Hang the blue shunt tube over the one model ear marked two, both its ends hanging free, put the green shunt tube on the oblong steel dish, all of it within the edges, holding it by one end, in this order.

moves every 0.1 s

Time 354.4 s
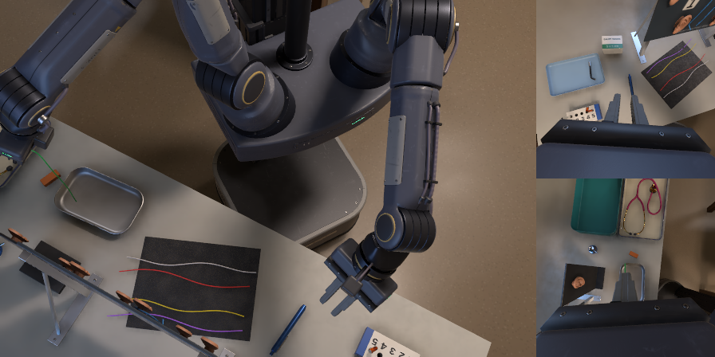C566 R391711363462592512529500596000e468626401 L531730293460585466434499575018e562653387

R518535494
R525534490
R529532488
R529531488
R529531489
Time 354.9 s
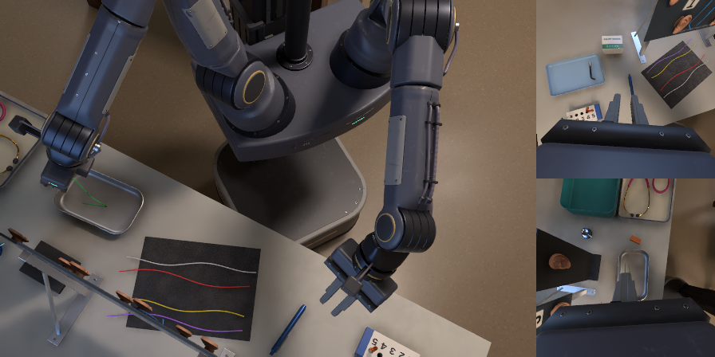C566 R404732357461591511528500596000e465627397 L531730293460585466434499575018e562653387

R530533493
R525533503
R520535514
R510536521
R498537523
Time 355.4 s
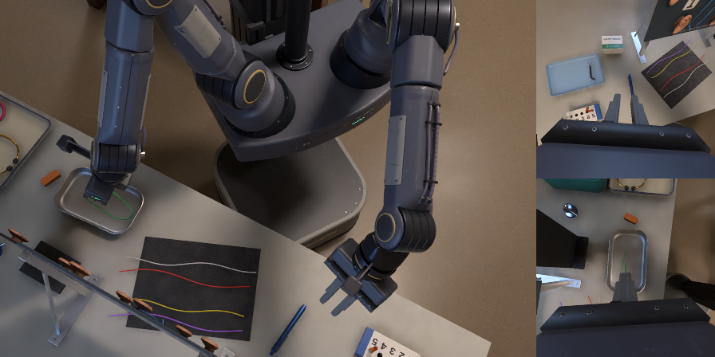C566 R415751360461591511528500596000e459630388 L531730293460585466434499575018e562653387

R486536519
R477534515
R473532513e471523473
R472532512
R474529510
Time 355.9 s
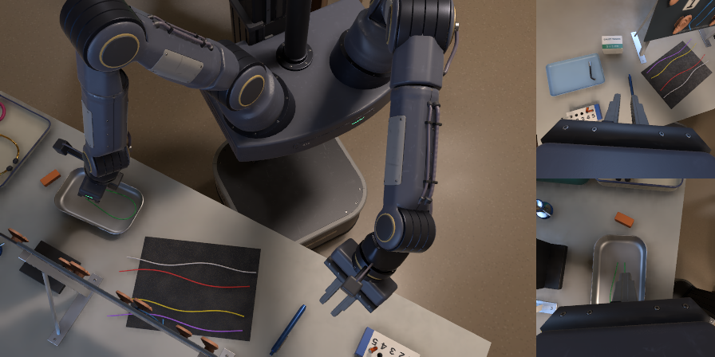C566 R403770368462592511528500596000e445641372 L531730293460585466434499575018e562653387

R476528510
R482520508
R488512505
R495504503
R499501501500499500500
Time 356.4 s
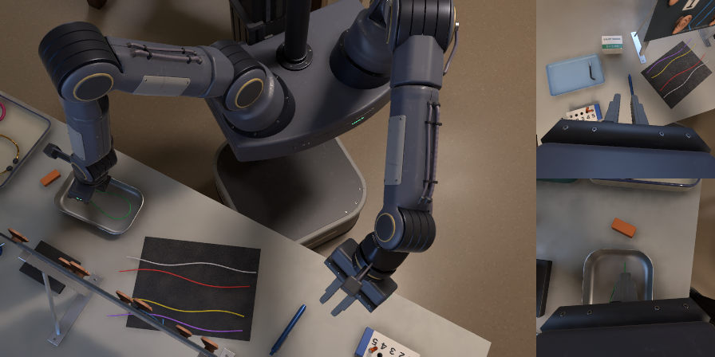C566 R395780371461592511528500596000e436650367 L531730293460585466434499575018e562653387

R500499501
hold
R500499501500500500522
hold
hold
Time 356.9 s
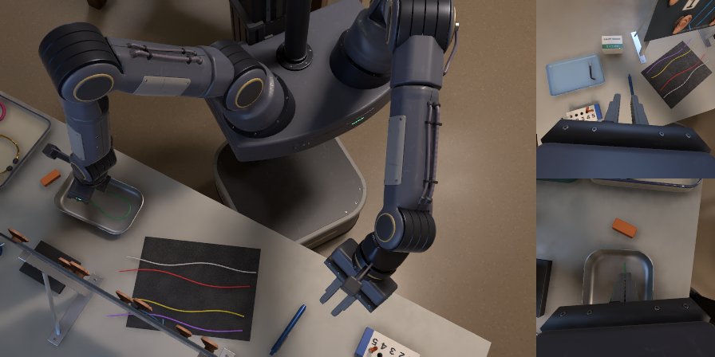C566 R395780370462592511527500596007e436650367 L531730293460585466434499575018e562653387

hold
hold
hold
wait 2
R502492501
R504483500499500500508
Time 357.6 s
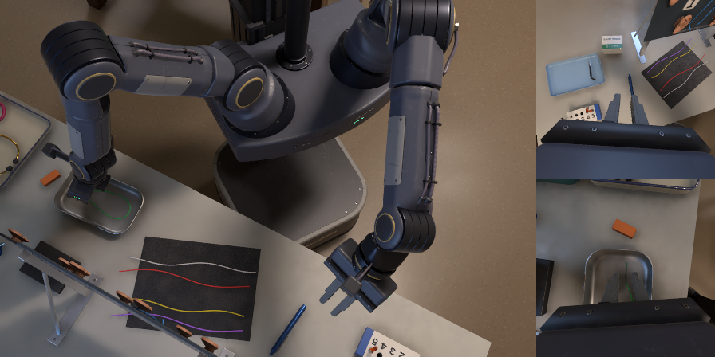C566 R395778370462592511527500596022e437649367 L531730293460585466434499575018e562653387

R506473499
R508465499500500500532
R512458498
R515454497500500500540
R515458497500500500538
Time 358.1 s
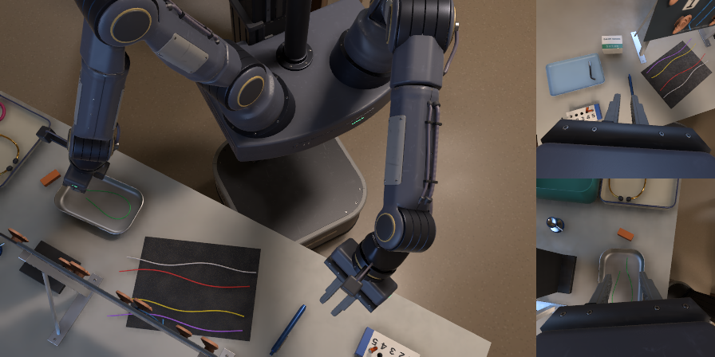C566 R401757369461592510527501596056e451635380 L531730293460585466434499575018e562653387

R513466498500500499531
R509476499
R506484499
R503493500
R501497501
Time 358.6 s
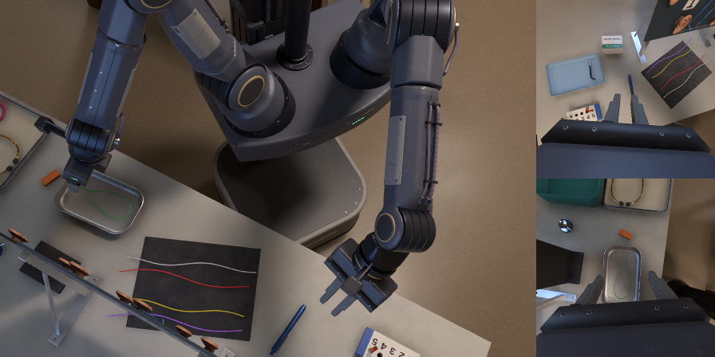C566 R405748368462592511527500596080e461629390 L531730293460585466434499575018e562653387

hold
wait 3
R499499501
hold
hold
hold
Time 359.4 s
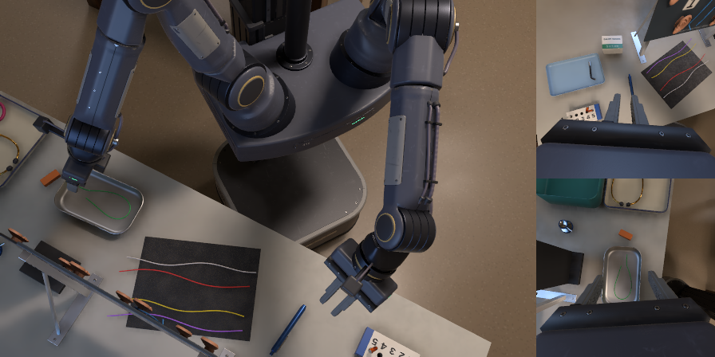C566 R404748368462592511528500596080e461629390 L531730293460585466434499575018e562653387

hold
hold
hold
hold
hold
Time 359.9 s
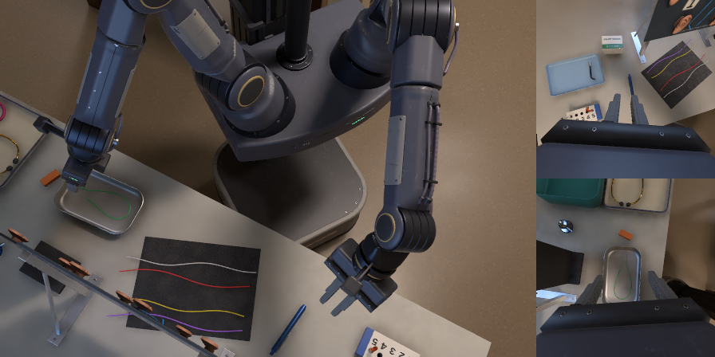C566 R404748368462592511528500596080e461629390 L531730293460585466434499575018e562653387

done
